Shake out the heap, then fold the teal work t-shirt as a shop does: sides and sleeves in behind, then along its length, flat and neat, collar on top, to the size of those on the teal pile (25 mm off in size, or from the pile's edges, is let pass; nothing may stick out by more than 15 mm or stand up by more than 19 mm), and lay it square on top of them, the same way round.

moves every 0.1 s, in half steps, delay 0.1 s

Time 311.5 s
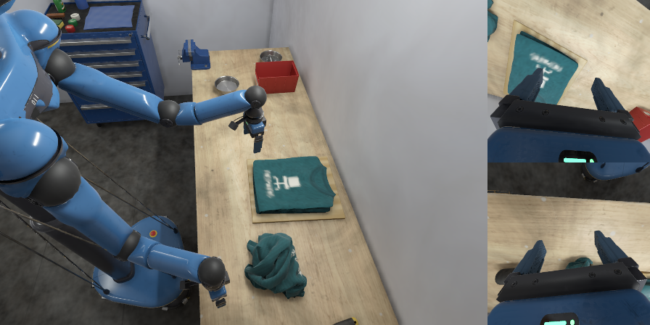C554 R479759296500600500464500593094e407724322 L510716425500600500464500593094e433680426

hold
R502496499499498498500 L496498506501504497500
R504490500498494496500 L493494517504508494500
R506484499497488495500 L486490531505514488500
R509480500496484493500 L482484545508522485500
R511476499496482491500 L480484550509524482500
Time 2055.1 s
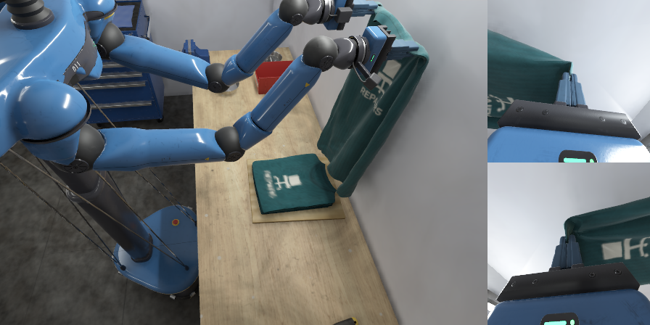C554 R598592395598503519497600499004e490650368 L588592444598503519503400501003e478650439

hold
hold
hold
hold
hold
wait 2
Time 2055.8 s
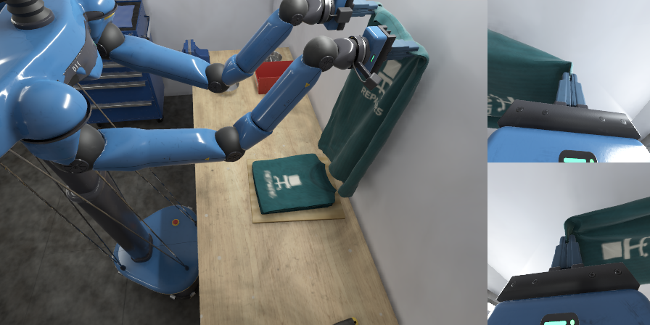C554 R598592395598503519497600499004e490650368 L588592444598503519503400501003e478650439

hold
hold
hold
hold
hold
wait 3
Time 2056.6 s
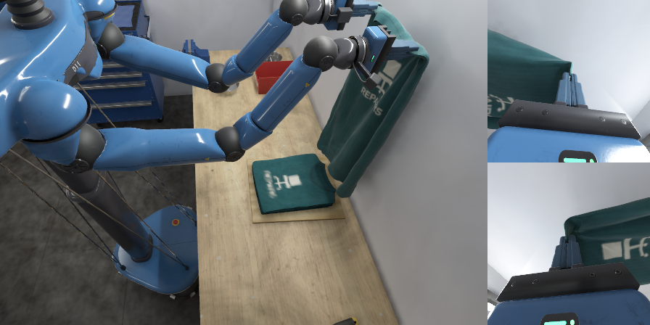C554 R598592395598503519497600499004e490650368 L588592444598503519503400501003e478650439

hold
hold
hold
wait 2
R498502501499500503500 L498502501499500503500
R498504501499500507500 L498504501499500507500
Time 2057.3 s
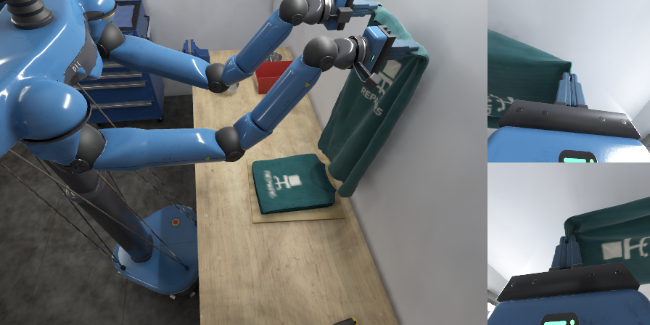C554 R598592395598504519497600499004e490650368 L588592444598503519503400501003e478650439

R498506501499500512500 L499506503498500510500
R498510501498502514500 L499510503498500514500
R498512501496502515500 L499512503496500515500
R498512501496500515500 L499512503496500515500
R498512501496500515500 L498512501499500516500
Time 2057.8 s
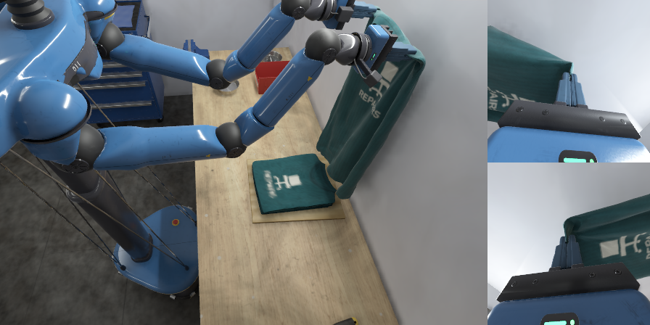C554 R598595395597517519483599497004e491646369 L589595445597517518516401503003e479645440

R500512500496502515500 L498512501499500516500
R498510501498502514500 L500512500496502515500
R497512499499502516500 L499512503496502515500
R498512501497500517500 L499510503496500515500
R496510502496500515500 L498510501496500515500
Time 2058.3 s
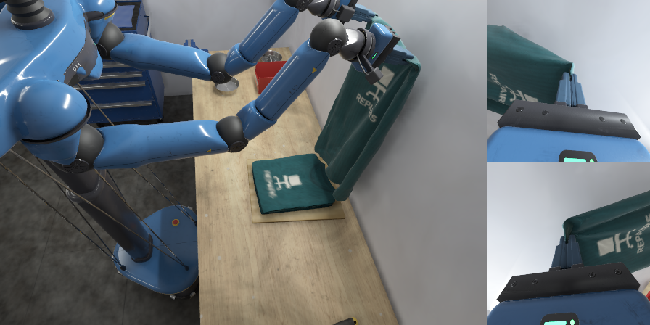C554 R598599395593532517469595495004e492640369 L589599445594531517531405506003e480639440

R496512500496502515500 L496512502499500516500
R497510499496502515500 L497510504499500516500
R498508501497500512500 L499508503497500512500
R498504501500500509500 L498506501497500508500
R497502499
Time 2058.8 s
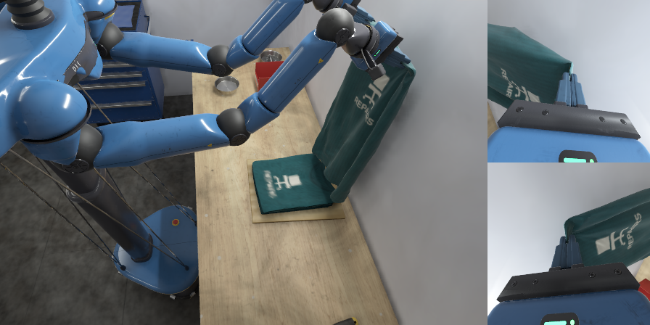C554 R598602396589543516457590493004e492634370 L589602446589543516542410508003e481634441

L498500501501500502500
hold
hold
hold
hold
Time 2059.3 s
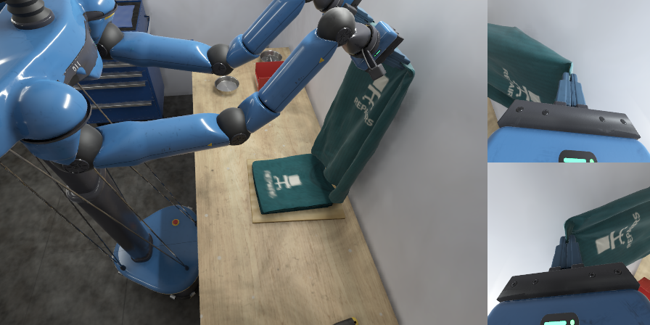C554 R598602396589543516457590493004e492634370 L589602446589544516543410507003e481634441

hold
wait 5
R497510499499500503500 L496510500
R497524499 L496522500499500503500
R495536498497502504500 L495536498498500505500
R492544497498502505500 L490544498499500507500
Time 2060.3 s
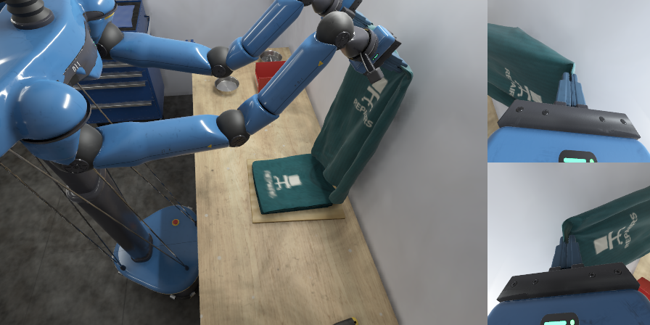C554 R597606396588545516456589492004e492636369 L588606446588545515544411508003e481636441

R487544495498500505500 L486546498
R481540494 L480540496499500503500
R472536493499500503500 L471536496
R463534493 L463534493501500502500
R459534493499502503500 L459532493502500504500
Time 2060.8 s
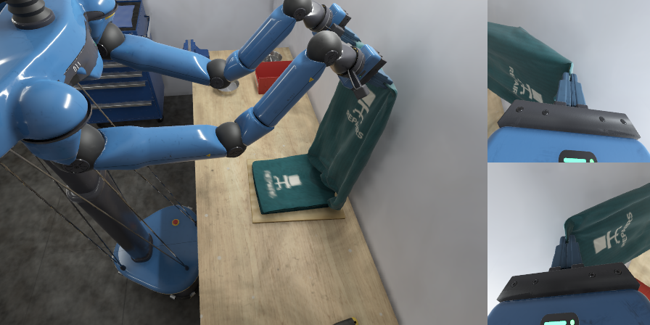C554 R592617394586548515453588491004e490647369 L583618445587548515547412508003e479647441

R456532492 L456532492500498504500
R454532493499500503500 L456532492
R456532492 L456532492499500503500
R459532493499500503500 L459532493
R462534494 L462534494
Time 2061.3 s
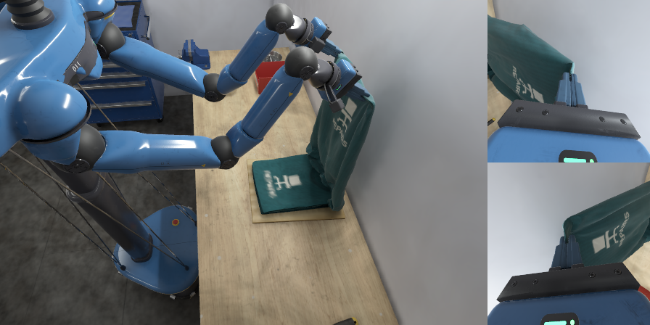C554 R580627392586549515452587491004e485661369 L571627442586549515549413509003e474660439

R463534493 L462534494
R463534493 L462534496
R463534493 L464534495
R464534495 L463534493
R464534495 L463534493
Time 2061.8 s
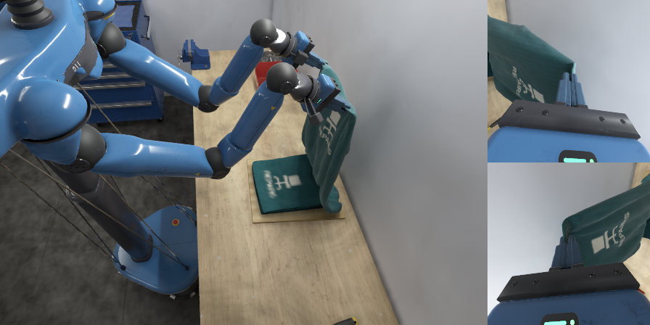C554 R570636391586550515451587491004e479673368 L561636441586550515549413509003e467672439

R463534493 L464534495
R463534493 L464534495
R464534495 L464534495
R464534495 L464534495
R463534493 L464534495
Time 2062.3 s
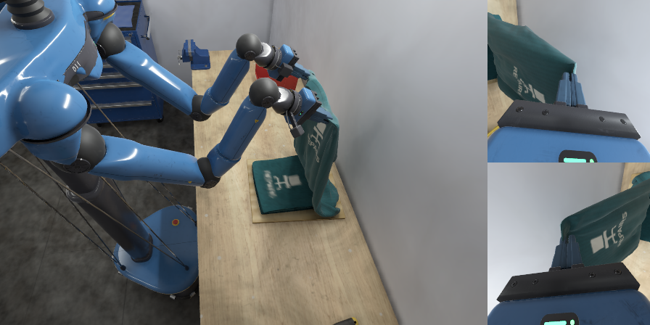C554 R561646389586550515451587491004e471683366 L552646439586550515549413509003e459683438

R463534493 L464534495
R464534495 L464534495
R464534495 L464534495
R463534493 L463534493
R463534493 L463534493
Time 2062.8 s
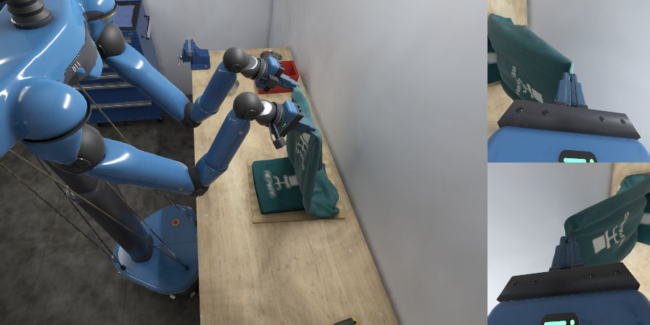C554 R550657388586550515451587491004e459695363 L541657438586550515549413509003e448694437

R466534494 L464534495
R466532494 L464534495
R464532495499500498500 L464534495502500499500
R464534495501500497500 L464534495501500497500
R463534493 L462534496
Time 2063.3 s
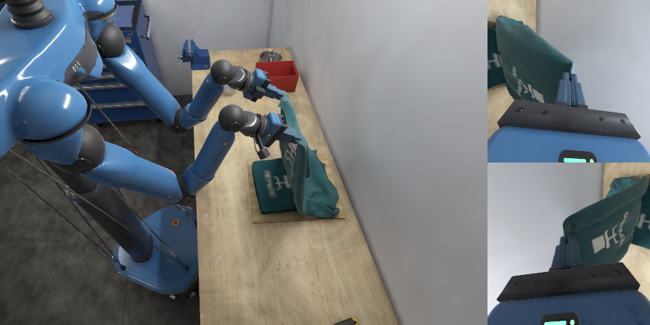C554 R541665386586549515452587491004e450702361 L532665436586549515548413508003e438701438

R463532493 L462534496
R463534493499500498500 L464534495
R464534495 L464534495501498497500
R464532495 L466532494
R471526496 L471526496
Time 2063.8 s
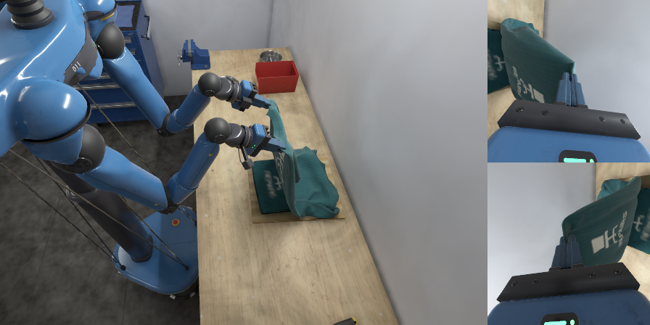C554 R531675385587548515453588491004e436709356 L522675435587547515547412508003e424708439

R480520496499502498500 L479518497
R490510498
R497502499500500500500 L498502501
hold
hold
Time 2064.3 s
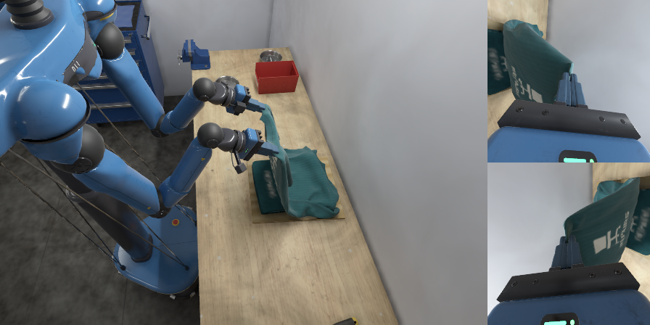C554 R527678384587547515454588491004e429711353 L519678434587547515546412508003e417711441

hold
hold
hold
hold
R500500500
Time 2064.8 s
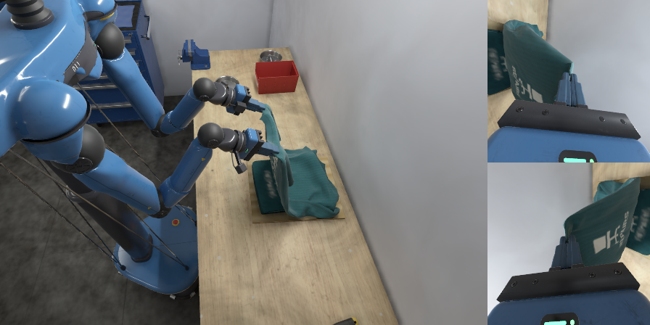C554 R527678384587547515454588491004e429711353 L518678434587547516546412508003e417711441

L500500500
hold
hold
hold
hold
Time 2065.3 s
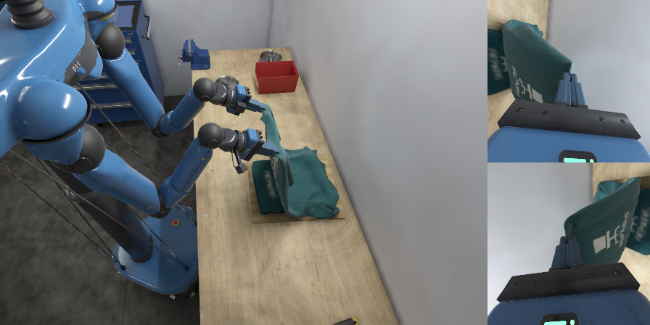C554 R527678384587547515454588491004e429711353 L519678434587547516547412508003e417711441

hold
hold
hold
hold
hold
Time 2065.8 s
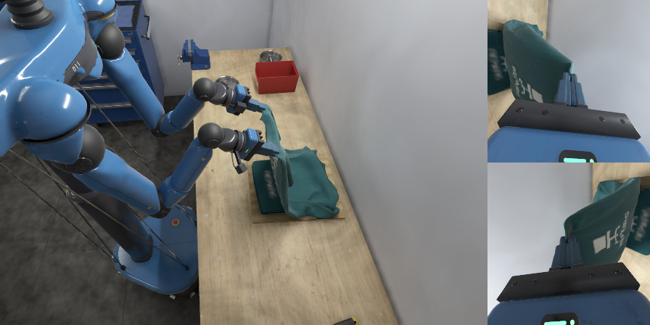C554 R527678384587547515454588491004e429711353 L519678434587547516547412508003e417711441

hold
hold
hold
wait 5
Re506504504 Le504504500
Re512510505 Le510510497
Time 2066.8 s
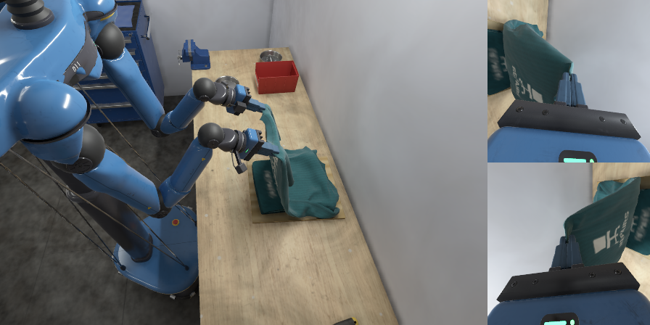C554 R527678384587547515454588491004e429711353 L519678434587547516546412508003e417711441

R500498500e517514507 L500498500e516514497
Re520516510 Le520516495
Re526518512 L500498500e523518493
Re528520513 Le528520493
Re531522514 Le531522491
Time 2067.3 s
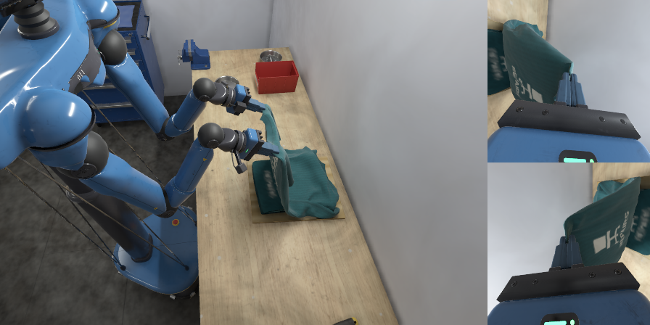C554 R527679384587547515454588491004e434715355 L519678434587547515546412508003e422715439

Re535522516 Le535522490
Re537522517 Le537522489
Re537520517 Le537522489
Re537520517 Le537520489
Re537518517 Le537518489
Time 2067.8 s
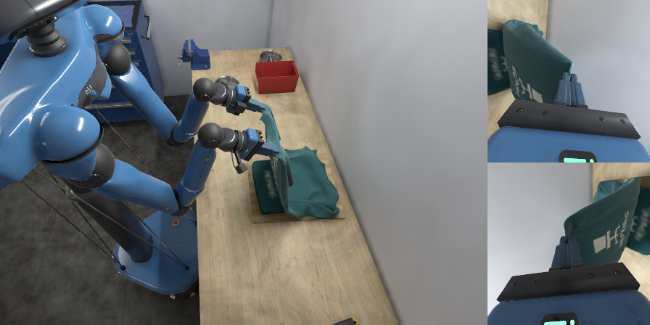C554 R527678384587547515454588491004e443721360 L519678434587547515546412508003e431721436

Re537516517 Le537518489
Re537516517 Le537516489
Re537514517 Le537516489
Re537512517 Le537514489
Re535512516 Le535512490
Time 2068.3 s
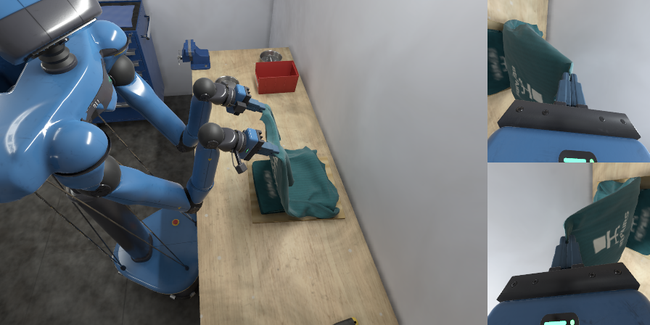C554 R527678384587547515454588491004e453726364 L519678434587547516546412508003e441725433

Re531510514 Le530510492
Re525506510 Le523508493
Re520506508 Le518506496
Re514504506 L498502501e514506497
R499500498 Le508504498
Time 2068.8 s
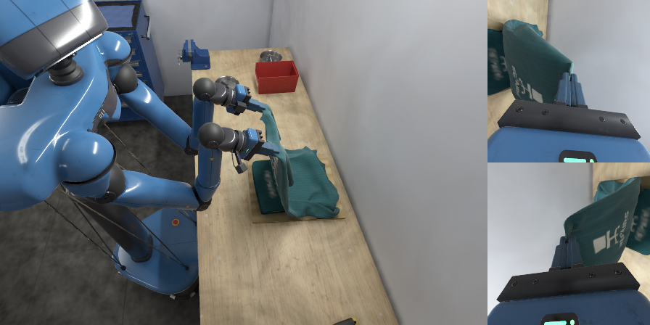C554 R527678384587547515454588491004e460728368 L519678434587547515546412508003e449728431

hold
hold
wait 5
R500500500 L500498500
R503500501 L503498501 B499500500
R504500500 L504500500 B498500500
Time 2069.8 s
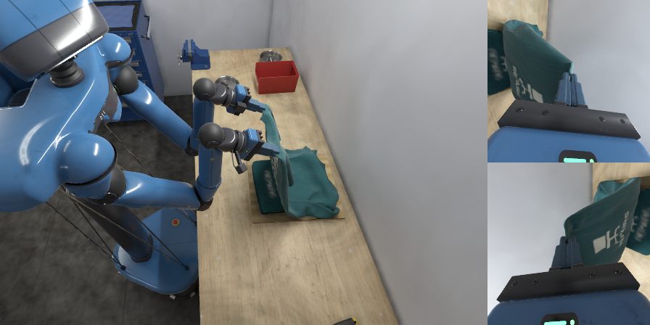C554 R528678384587547515454588491004e461729368 L519678434587547516547412508003e450728431

R505500502 L505500502 B496500500
R507498501 L505498502 B495499500
R507498501 L508498503 B494499500
R512498501 L512498501 B494500500
R514498502 L514500502 B492500500
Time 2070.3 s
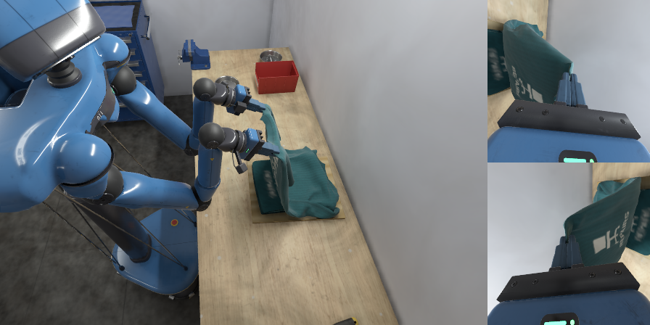C554 R528679384587547515454588491004e460729368 L519678434587547516547412508003e448728431

R517500503 L516500506 B491499500
R518500505 L516498506 B490499500
R517498503 L517498503 B490500500
R520498504 L520500504 B489500500
R522498505 L522500505 B488499500
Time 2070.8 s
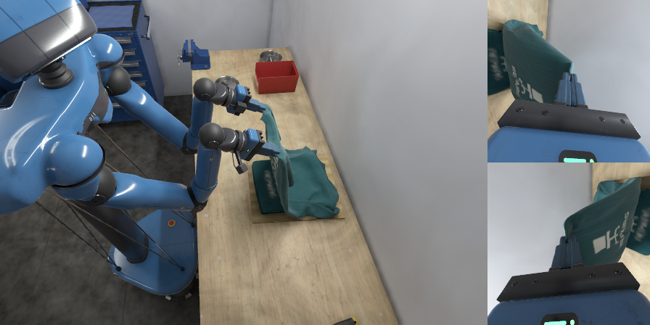C554 R528679384587547515454588491004e456728366 L519678434587547516547412508003e445727431

R525498506 L525498506 B487499500
R524500504 L525498506 B486499500
R526498503 L525498506 B485499500
R527498505 L527498505 B485499500
R527498505 L527498505 B485500500
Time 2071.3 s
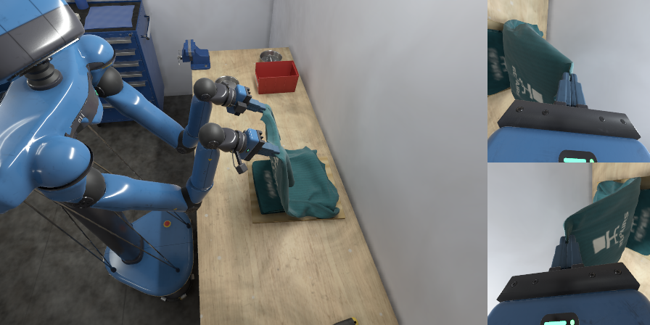C554 R528679384587547515453588491004e451726365 L519679434587547516547412508003e440725431

R529500506 L530500507 B484499500
R530500507 L531500509 B484499500
R529498506 L529498506 B484499500
R531498505 L529498504 B483499499
R531500505 L529500506 B483499499
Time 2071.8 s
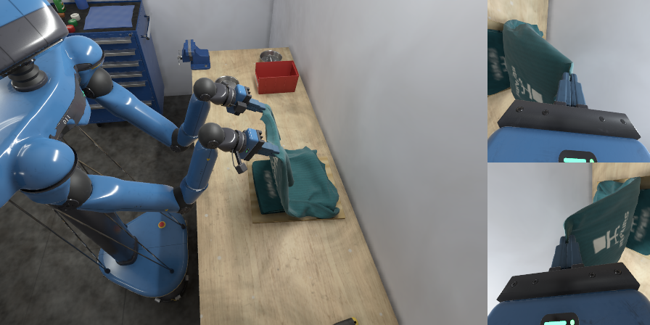C554 R528679384587547515454588491004e445723363 L519678434587547516547412508003e434723432

R529498504 L529498506 B483499500
R529498506 L532498507 B483499500
R532498507 L531500509 B483499500
R531500505 L530500507 B484499500
R529500506 L529498506 B484499500
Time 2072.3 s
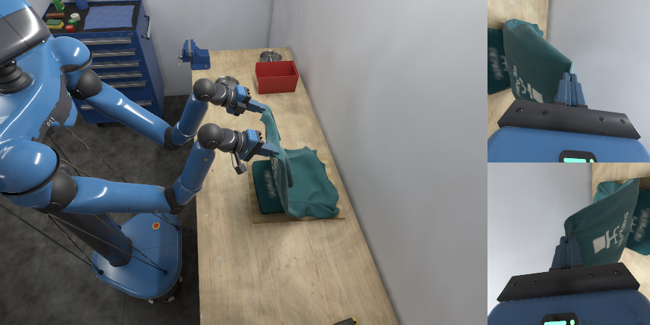C554 R527679384587547514453588491004e439720361 L518679434587547515547412508003e428720431

R529498506 L529498506 B484499500
R529498504 L529500506 B484499500
R527498505 L528498507 B485499500
R527498505 L525498506 B486500500
R525500506 L525500506 B486500500
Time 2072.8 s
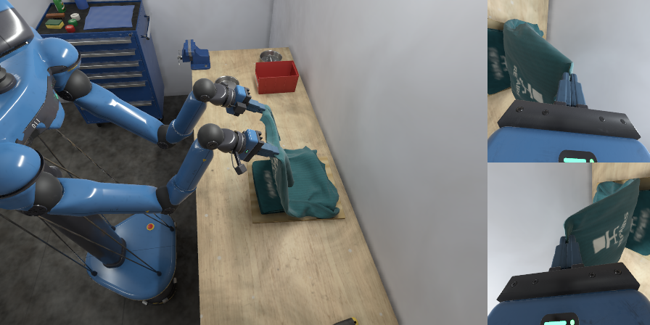C554 R527678383587547514454588491004e433716359 L518678434587547515547412508003e422716431

R525500506 L525500506 B486499500
R522498505 L522498505 B487499500
R521498503 L520498504 B489499500
R519500502 L520498504 B489499500
R520500504 L520500504 B490499500
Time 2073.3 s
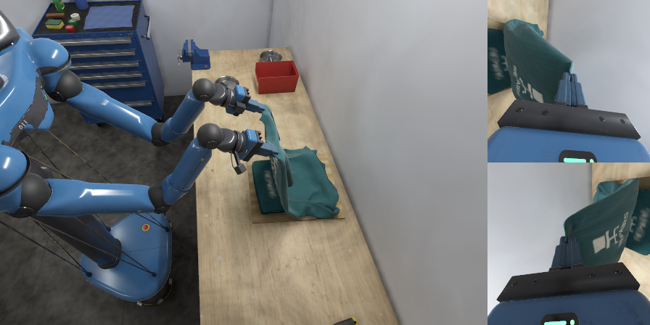C554 R527679384587547514454588491004e429713358 L518678434587547515547412508003e417713430

R517500503 L518500505 B491500500
R514498502 L515500504 B492500500
R512498503 L512500503500502500500 B492500500
R510498502 L510498502 B494500500
R509498500 L507496501 B495500500
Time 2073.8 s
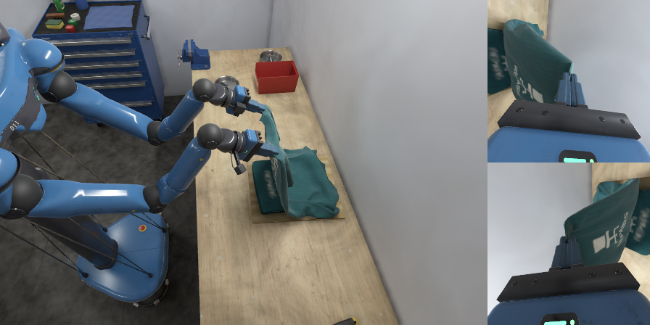C554 R527679384587547514454588491004e426711357 L518679434587547515547412508003e414711430

R507500501 L507498501 B496499500
R505500502 L505500502 B497499500
L503500501
R502500499
hold
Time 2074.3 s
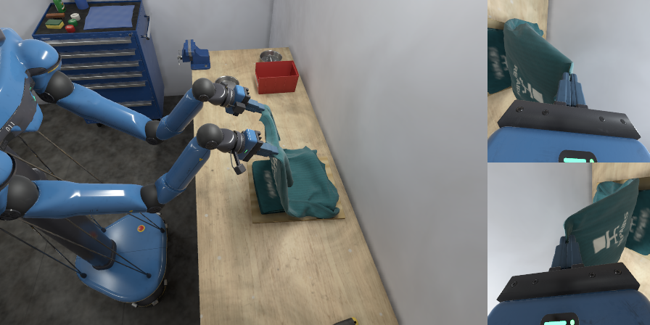C554 R527678383587547514454588492004e424710357 L518678433587547515547412508003e413710430

hold
hold
hold
hold
hold
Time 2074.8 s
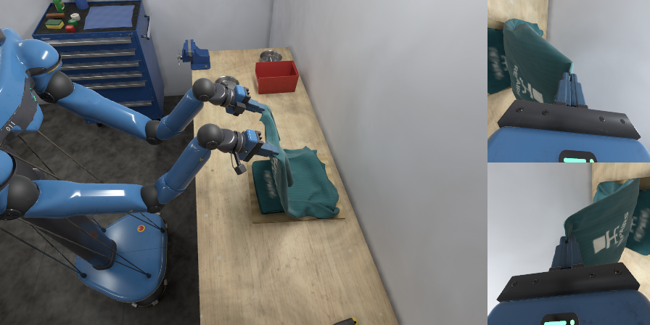C554 R527679383587547514454588491004e424710357 L518678433587547515547412508003e413710430

hold
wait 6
R493506499 L493506499
R483516497 L483516497
R473526495 L473526495
R467532496 L467534496
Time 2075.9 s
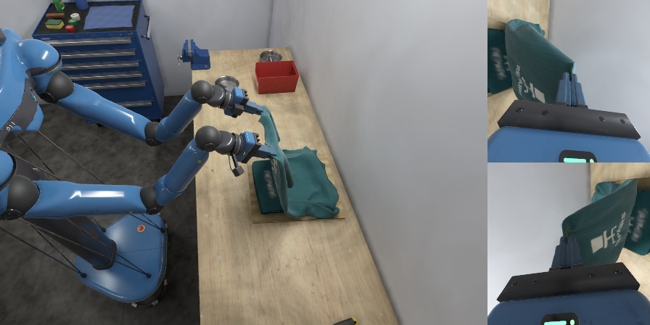C554 R525681383587547514454588491004e423712356 L516681433587547515546412508003e412712430

R464536495 L464536495
R466536494500500500500 L466536494
R466536494 L467538496
R466538494 L467538496
R466538494 L466538494
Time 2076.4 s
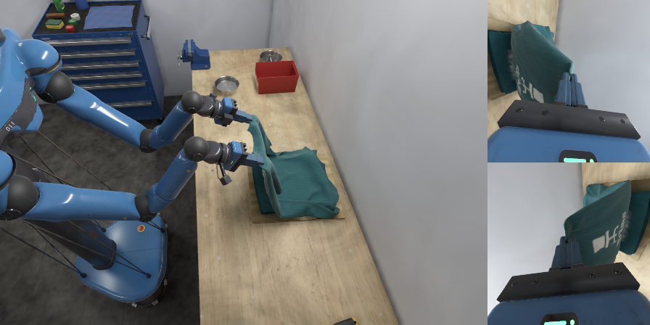C554 R515691382587547515454588492004e415722354 L507692432587547515546412508003e403722430

R466536494 L466538494
R466536494 L464536495
R466538494502500499500 L464536495
R466538494 L467538496
R466538494 L467538496
